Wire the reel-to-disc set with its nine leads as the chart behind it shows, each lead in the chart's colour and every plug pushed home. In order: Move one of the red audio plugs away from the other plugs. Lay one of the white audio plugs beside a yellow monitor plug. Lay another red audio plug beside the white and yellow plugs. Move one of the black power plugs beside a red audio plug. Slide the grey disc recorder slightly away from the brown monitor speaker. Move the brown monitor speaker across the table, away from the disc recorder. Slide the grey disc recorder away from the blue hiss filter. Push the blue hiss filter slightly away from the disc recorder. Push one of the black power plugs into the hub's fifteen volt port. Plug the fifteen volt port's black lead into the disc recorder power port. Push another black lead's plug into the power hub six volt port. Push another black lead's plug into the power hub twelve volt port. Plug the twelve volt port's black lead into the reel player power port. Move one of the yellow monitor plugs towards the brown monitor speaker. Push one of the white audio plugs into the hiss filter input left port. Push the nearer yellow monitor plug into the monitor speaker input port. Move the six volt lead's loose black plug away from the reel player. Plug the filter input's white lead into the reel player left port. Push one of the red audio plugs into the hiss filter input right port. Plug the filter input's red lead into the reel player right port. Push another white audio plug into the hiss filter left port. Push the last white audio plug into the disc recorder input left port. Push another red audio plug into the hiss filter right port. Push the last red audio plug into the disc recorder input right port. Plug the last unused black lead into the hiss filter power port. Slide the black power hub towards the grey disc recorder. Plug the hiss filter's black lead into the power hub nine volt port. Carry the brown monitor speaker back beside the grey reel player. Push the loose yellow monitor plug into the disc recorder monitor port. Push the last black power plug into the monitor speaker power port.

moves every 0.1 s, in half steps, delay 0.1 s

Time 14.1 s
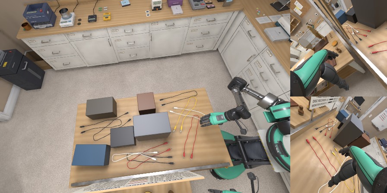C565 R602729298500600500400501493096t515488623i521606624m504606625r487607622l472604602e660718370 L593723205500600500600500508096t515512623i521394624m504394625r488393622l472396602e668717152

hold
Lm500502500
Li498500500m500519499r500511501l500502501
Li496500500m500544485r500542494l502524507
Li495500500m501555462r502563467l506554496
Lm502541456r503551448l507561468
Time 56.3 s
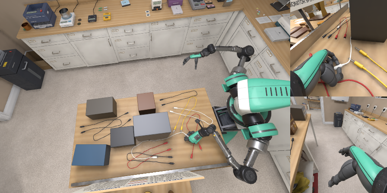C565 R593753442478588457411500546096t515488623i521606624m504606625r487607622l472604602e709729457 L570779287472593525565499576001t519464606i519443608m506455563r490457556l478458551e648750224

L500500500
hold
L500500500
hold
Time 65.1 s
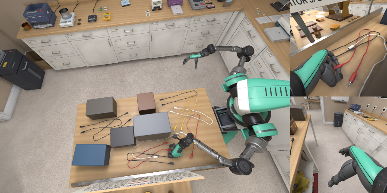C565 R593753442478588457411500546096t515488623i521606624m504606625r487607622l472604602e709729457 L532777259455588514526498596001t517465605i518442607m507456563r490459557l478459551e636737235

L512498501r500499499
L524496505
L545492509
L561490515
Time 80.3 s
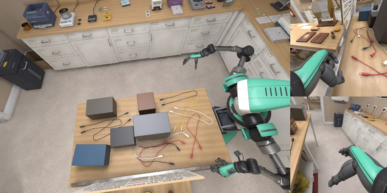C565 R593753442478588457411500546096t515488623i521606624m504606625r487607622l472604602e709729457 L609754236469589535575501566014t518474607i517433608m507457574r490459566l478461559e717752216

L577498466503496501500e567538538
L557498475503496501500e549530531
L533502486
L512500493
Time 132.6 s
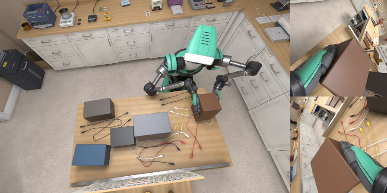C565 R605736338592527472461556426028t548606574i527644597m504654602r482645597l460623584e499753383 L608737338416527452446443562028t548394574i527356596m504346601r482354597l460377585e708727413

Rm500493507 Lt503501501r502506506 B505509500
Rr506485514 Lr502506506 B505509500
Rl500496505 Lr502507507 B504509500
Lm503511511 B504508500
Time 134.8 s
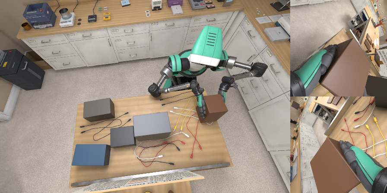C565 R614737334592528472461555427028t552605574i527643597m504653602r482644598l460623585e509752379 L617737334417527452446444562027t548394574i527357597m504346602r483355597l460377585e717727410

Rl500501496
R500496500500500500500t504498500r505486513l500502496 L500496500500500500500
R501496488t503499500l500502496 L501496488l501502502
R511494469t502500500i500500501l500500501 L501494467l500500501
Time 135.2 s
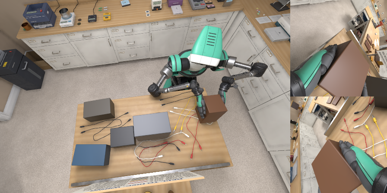C565 R613736333591528471459556427027t554604574i527642598m505650605r485641601l460625581e509752380 L618738333418527450445443561024t551395574i528361601m506351607r484359601l461379587e717727409

R519496448i499501499 L500494445t503501501i499500500m501508507r500504504l500499499
R519496433t501500500i499501498r503490509l500497504 L502494429t504501500i499499499r500502502l499499498
R522500421t501500500m501499501 L504496420m503506506l499498497e481500478
R523500418i500499500r503491508 L505498417i499497497m503505505r501500501l499498497
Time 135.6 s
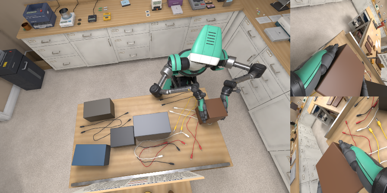C565 R615736321591530470458555428025t555604574i526641600m505648607r484641602l460623585e514753376 L619737321418529451444444561023t555396574i527360600m506355611r482358601l460379588e713728405

R521498419i501503496m500504496r502492507 L508496418m500497497r502501502l500498497
R516498423t501499500m500505495r500495504e531496482 L511498421i500498497m498491491r500497497
R520502421t502499500r498505496e536492482 L511496421r499497496
R517500420t501499500i500503496r497509493e540490482 L511498421i500499499m499494494r499497496
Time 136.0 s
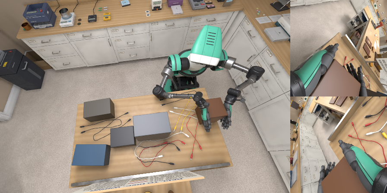C565 R617736306592528472461556427028t555604574i527641601m505652603r486632609l460623585e519752374 L621737306417528452445444562027t555396574i527357597m505350606r483358601l461379588e710729401

R514498422r497511489e543490483 L511496421498500501500t501500501m499498497r499498497
R515500424t499500500i500499500r498506493e547488482 L510498423
R514500422i500503496r499504495 L514498422r500499499
R512498423 L514496422t499500500
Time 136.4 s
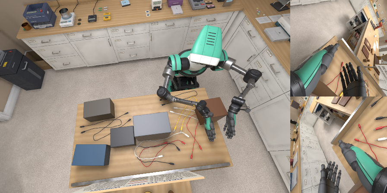C565 R621736290592528473461556426028t556603574i526639602m505653602r483643599l460623585e528750370 L623737290416527453446444563030t557397574i527356597m504347602r482355597l461379588e703730394

R512498423 L513496425t499499500
R510502432 L510500432t498499500e451502473
R507508447 L509508446t500499500
R504518463i500499500 L506516464
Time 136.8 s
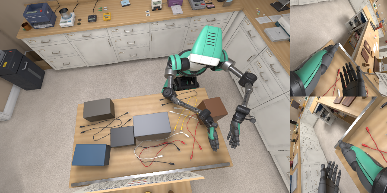C565 R623737274592528473461555426029t556603574i526641600m505653602r483645597l460623585e541747367 L626738274416528453446444563030t556396575i527356597m504347602r482355597l461379588e690732386

R501522482i501503496 L504522483
R500524496 L500522496t499500500
R500520500 L503520501
R498516501i500503496 L501516502
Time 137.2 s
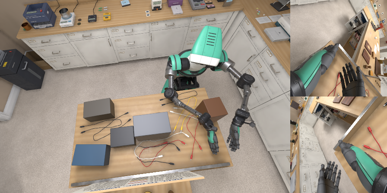C565 R624742271592528472461555426029t556603574i527641601m505653602r483645597l460623585e542748367 L626743271417528452446444563030t556396574i527356597m504347602r482355597l461379588e689734385

R498514501i500499500 L501514502
R500514500i500503496 L498514501
R501514502e495502502 L500514500
R501514502 L500514500
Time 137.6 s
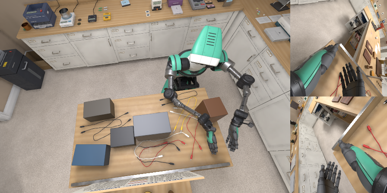C565 R623745271592528472461555426028t556603574i526640602m505653602r483645597l460623585e542750367 L627746271417528452445444563030t555396574i527356597m504347602r482355597l461379588e690735386

R501512502i500503496 L501512502
R500514500i500499500 L501514502
R500508500i500503496 L500508500
R498504501
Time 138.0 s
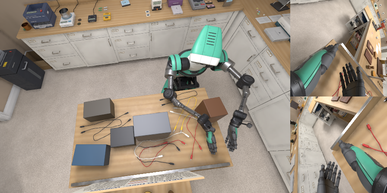C565 R624748271592528472461555426028t556603574i526639602m505653602r483645597l460623585e541752367 L627749271417528452445444563030t555396574i527356597m504347602r482355597l461379588e690737386

L499500503
hold
Ri500499500
Ri501502497
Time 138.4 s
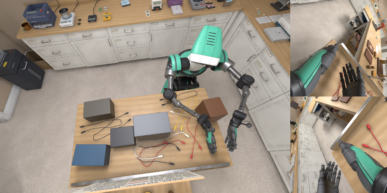C565 R623749272592528472461555426029t556603574i526641600m505653602r483645597l460623585e541752367 L627750271417528452445444563030t555396574i527356597m504347602r482355597l461379588e691737386

Ri501503496e497490497 L500498500
Re487474499
R500496500e483462501
R501494502e484458503
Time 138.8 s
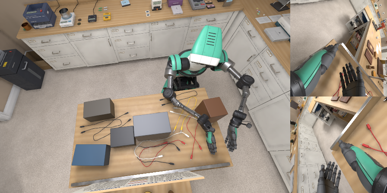C565 R623749271592528472461555426029t556603574i527640601m505653602r483645597l460623585e539750367 L627750271417528452445444563030t555396574i527356597m504347602r482355597l461379587e690737386

Ri500503496e486460502
Re488460503
R500498500e490458507
Re495462504
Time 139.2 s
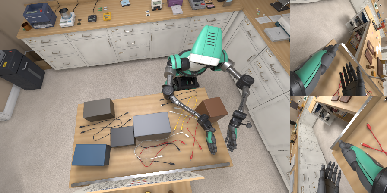C565 R624749271592528472461555427029t556603574i526640601m505653602r483645597l460623585e536741368 L627750271417528452445444563030t555396574i527356597m504347602r482355597l461379587e690737386

hold
hold
hold
hold
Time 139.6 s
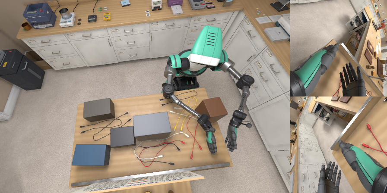C565 R623749271592528472461556427029t556603574i526640601m505653602r483645597l460623585e536737368 L627750271417528452445444563030t555396574i527356597m504347602r482355597l461378587e691737386

hold
R490498511 L504498514
R479496522 L511496530
R464494538498500501500 L518494551e552490530
R456492554498498501500 L518492571e563486540
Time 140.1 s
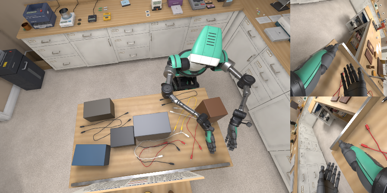C565 R621749273592528472461556427029t556603574i526641601m505653602r483645597l460623585e532736369 L628750274417528452445444563030t555396574i527356597m504347602r482355597l461378587e694737387

R456494569500496500500e420494533 L511494585e566490545
R465498579500494500500e424496536 L503496591500500500500l499498497e559494546
R477498587498492501500e431500537 L495496594498498501500e553494547
R484500592498490501500e436504539 L491498598e548496545
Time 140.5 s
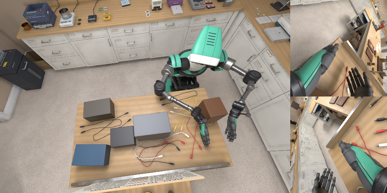C565 R612748289592528473462555425029t556603574i526641601m505653602r483645597l460623585e513736377 L630748292417527451445445562030t555396574i527356597m504347602r482355597l460378587e709734399

R488500597499488498500i500499500e441504539 L489498599l500498498e541498543
R488502597499488498500i500503496e444506542 L488498597499500498500e537500540
R488500593498490501500e450504541 L486498593499498498500e531498537
R488500588498492501500e456504539 L487498589l500499498e526498534
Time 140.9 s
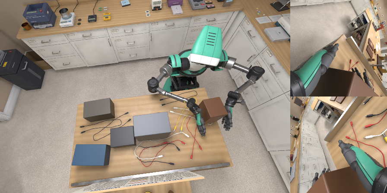C565 R610748306594527479467554423028t556603574i526639603m505653602r483645597l460623585e504736383 L628748310418527450444445562030t555396574i527356597m504347602r482355597l460377586e716734405

R490500583500494500500e463504536 L483498582e518498525
R493502573e470502531 L483500571e513498520
R495500554i500499500 L486500552l500499499
R498500536i501503496 L489500535
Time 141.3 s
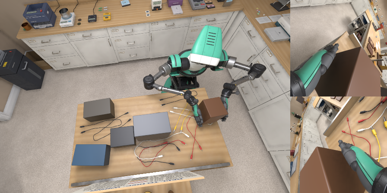C565 R607748325595527481469554421029t556603574i526641601m505653602r483645597l460623585e495737392 L624748328418527449443446562030t555396574i527356597m504347602r482355597l461378587e720733412

R499498518 L495498518l499498498
R501500506 Ll499498498
hold
Ri500499500
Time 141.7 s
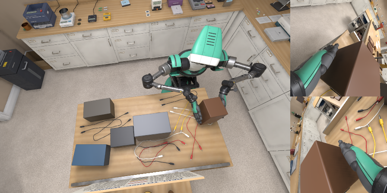C565 R607748328595527482470554421029t556603574i527641601m505653602r483645597l460623585e494737393 L623748331418527449444445562030t555396574i527356597m504347602r482355597l460377585e720733412

Ri500503496 L500500500l500501500
Ll500501501
R501498502
R506498504 L496500500
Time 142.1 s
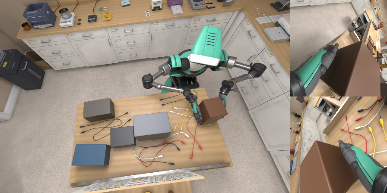C565 R607748328595527482470554421028t556603574i526640601m505653602r483645597l460623585e494737393 L623748331418527449444445562030t555396574i527356597m504347602r482355597l460377584e720733412

R513498505 L491498500
R522500506i500499500 L485498500
R529500507i500503496 L482498499
R529500507 L482500499
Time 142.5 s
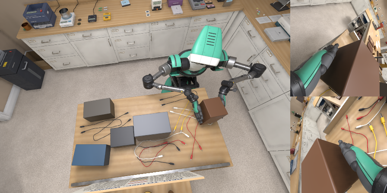C565 R610748329595527482470554421028t556603574i526640601m505653602r483645597l460623585e496737391 L621748331418527449444445562030t555396574i527356597m504347602r482355597l460377585e719733411

R525500507 L484500498
R519500505i501502497
R517500504r500499501l501499501 L496498500
Rt503499500
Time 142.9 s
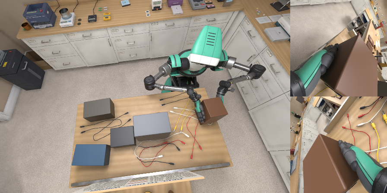C565 R613748330594528481468553422031t556603574i527644597m505655601r483646596l460623584e499736388 L617748331418527449444445562030t555396574i527356597m504347602r482355597l460377585e717733408

Ri501500499r500498502
Rt502500500i500497502m499498502r499498503
Ri501500498m499498503l500499502
Rt498501500i501500498r499497503
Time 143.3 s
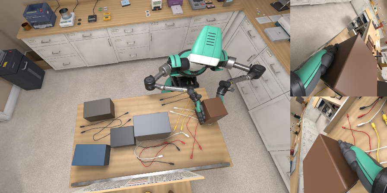C565 R613748330594528480468553422031t558603574i527644597m505654601r483646596l460623584e499736388 L617748331418527449444445562030t555396574i527356597m504347602r482355597l460377585e717733408

Rt496502500i501500497m500497503r500499501 Lt501500500
Ri501500497m500496503r500498502 L504500500
Rt496501501m500497503r500497504 L504502500
Rt499500501i501499499r500496504
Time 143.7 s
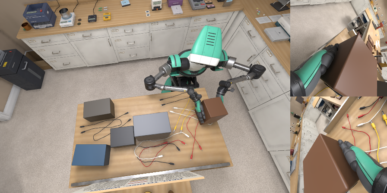C565 R614748330594528480468553422030t557604574i527644595m504655600r482647595l460624584e499736387 L618748331418527449444445562030t556396574i527356597m504347602r482355597l460377585e717733408

Rt499500501i500499502
Ri499499503m500496504r500496504l501498503
Rt499500501m500496504r500496505
R516500506m500496505 L500500500
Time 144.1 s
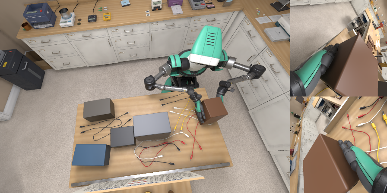C565 R613748330594528481468553422030t556604574i527644595m504654601r482646596l460624584e499736388 L618748331418527449444445562030t556396574i527356597m504347602r482355597l460377585e717733408

R520498506i499498503m500496505r500496505l501496505
R527498508i500499502r500495505l501495505 L507498501
R530498509500494496500 L514496503t499500500
R533496510l501496504 L516496502
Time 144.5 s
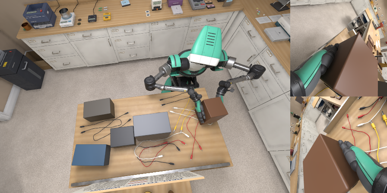C565 R614748329594529480467553422030t555604575i527644596m504654601r482646596l460623585e500736387 L618748331418527449443445562029t556396574i527356596m504347602r482355597l460377585e717733408

R532496512m500496505r500495506l500498501 L514496503498500501500
R530496513l500498502 L513496505t499500500
R530496513i499499501m500495505 L513496505t502500500
R527496512t500500499m500497504 Lt502501501
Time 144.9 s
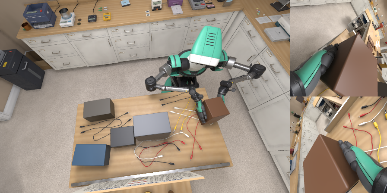C565 R616748329594528481468553422030t555604575i527644596m504654601r482646596l460624583e501736386 L620748331418527449443446562029t554396574i526356596m504347602r482355597l460377585e719733410

Rm500496504 Lt501500501i501501501
Rl500497504 L503498503t501501501
Rt501500500m500494506r500494507l500496504
Rt499500500i499499502m500495505l500496505 Lt499500501
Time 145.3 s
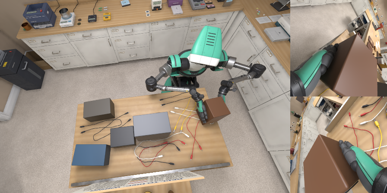C565 R617748330594528481468553421030t554605574i527644596m505654601r483646596l460624583e502735385 L621747331418526449443445562029t555396574i526356596m504347602r482355597l460377585e720734411

R521496513t501500500l500495505 L501498502t501501500
R523498512t501499500m500495505r500494506 L497498499500500500500
R525496513500492496500t502499501l500495505 L491498500500498500500
R529496516t501499501i499498502m500495506 L486498497500496500500t501501501i501501502
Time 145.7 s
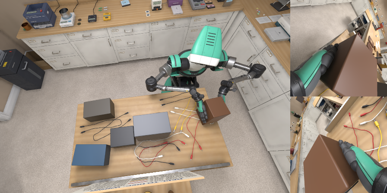C565 R617748330594529481468553421030t555604574i527644597m504654601r482646596l460624584e502735385 L621747331419527448443445561029t554396574i527356596m504347601r482355597l460377585e719734410

R531496517500490496500m500494506r500492508l500495506 L481498497
Ri500498502 L479498498500500500500t501501502m500501502
R534494518i500499501l501495506 L479500498t500501502
R536494517i500498502m500493507 L481500497499504498500t501502502
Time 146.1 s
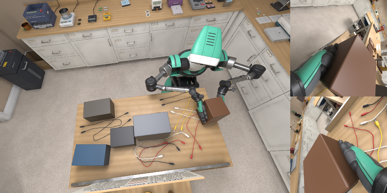C565 R617748330594528482469553421030t555604574i526644596m504654601r482646596l460624584e502736385 L620747330421526445441445559030t554395573i527355596m504346601r482354597l460377585e718733408

Rr501491509l501494506 L482502499t503502502r500501501
Rm500494507l501494507 Lt502502503
Ri501498503m501494507
R536492517t502499501r501491510l501494507 Lt502502503m501502502r501501502
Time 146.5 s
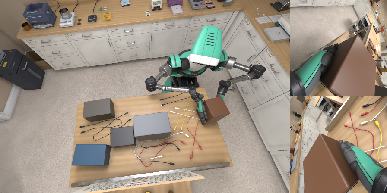C565 R617748330594528482469553421030t555604574i526644596m504654600r482646596l460624584e502736385 L620747330421525444441445559030t555396574i527356596m504346601r482355597l460377585e718733408

R536490517i501497503m501493508 L478504501499508498500i501502501
R536486517i501499501m501492509r501490510l501493507 L477500502499510498500t503503502i501502501m502502502
R536480517t502498501 L475496502499512498500t503503502i501503501m502502503r501501501
R536470517i501497503r502490511l502493507 L475486502t503503503i500502500
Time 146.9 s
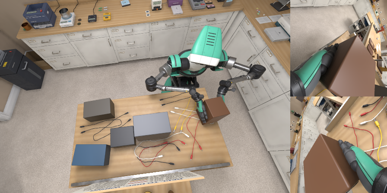C565 R617748330594529482469554422030t555604574i527645596m504654601r482646596l459624584e502736385 L620747330421526445441445559030t555396574i527356596m504346601r483355597l460377585e718733408

R537460519498490496500t503498501r502490511 L476476504t503503503i500502500m501503503r500501501
R533452520t504498501i501497504r503489511 L474464505i500503501m501501501r499500500
R529450522t505497501i501497504m503491509r503490510 L470456507m501502502r499501501e484472488
R528452523t505498501r504490510 L468458507t505504503m501505505
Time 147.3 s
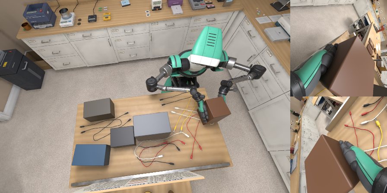C565 R618745329594528483469555422029t552605574i527644596m503654601r481646597l459623585e502735385 L621744329420525445442444559030t554395574i527356594m504344599r483353595l460376584e718733409

R529458520i501498502r504490510l503494506 L469466505i500503504r500503503l501502502
R530470519 L471476504m501506507r500504504
R530476518t507497501 L471482504t506504504i500503505m501505506r500506506l501503504
Rt506497501i501497503m504492508r504490509l503494506 Lr500505505l501503503
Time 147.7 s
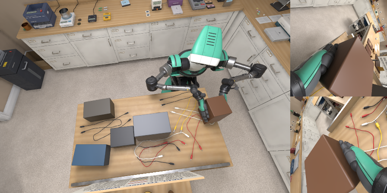C565 R618740330595528482469556423029t553605574i526644596m503653602r481645598l460622586e503733385 L621739329420526445442444559030t553395574i527356593m504344598r482352594l460375582e717730409

Lt506505503i500504505m501506507l501503504
Rt506497501i501497503l502495506 Lt506505504i500504505m501507508r500505505l501504504
R531480515r504490510 L470488500t508505503i500504506r500506506l501503504
R531480502l502496505 L471488489497512497500t507505503i500505506m501507509r500506507l501504505
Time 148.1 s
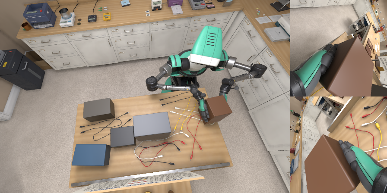C565 R618740329594528482469555423029t555604574i527643597m504653602r482644598l460622586e503733385 L621739329420526445441444559030t553395574i527355594m505344599r482353594l460376583e717729409

R534480483495492498500t507496501l502496504e526492480 L473488468t509505503i500505506m501508509r500506507
R536480462r503491509e536492473 L473486448499514498500i501505506r500506507
R538480448495492498500e540490472 L474486435t510506502i501505507m501506507r500506507l501504504
R541480443495492498500 L473486429497514499500t510506503m501507508r501506507
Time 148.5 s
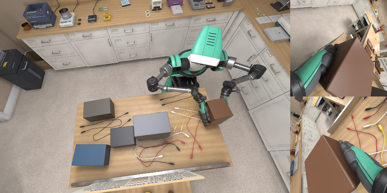C565 R618740322594528481468555423030t555604575i527644596m505653602r483645597l461622586e505733383 L622739322420527446442444559030t553395575i526356596m504345601r482355596l460377585e715730406

R541478445t506497501i500497503l501496504 L474484431496514500500t511506502i501505506
R541478445495494498500t505497501i499497504 L472484431496514500500m501508508r500507508l500503504
R541476445m502492509 L471482430t511506502i500506506m501509508l500503504e456498458
R541476445495494498500i499496504r502490510e557494471 L469480430496514500500t511506501i501505505m501508508e454494459
